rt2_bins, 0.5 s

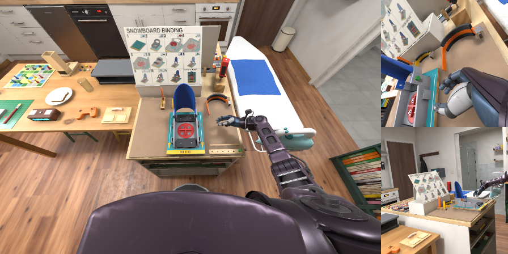R 497 -147 92, -21 95 -22, 85 7 -53, 27, tips 13 20 104, 20 59 105, 5 59 105, -8 35 53, -18 33 47. Base. Head 2 60. Camera 117 -1 695, 50 2 -87, 3 -100 0

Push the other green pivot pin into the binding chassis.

0 87 92 127 78 84 163 168 128 128 128 128 128 128 128 128 128 128 128 129 128 128 129 128 128 128 128 128
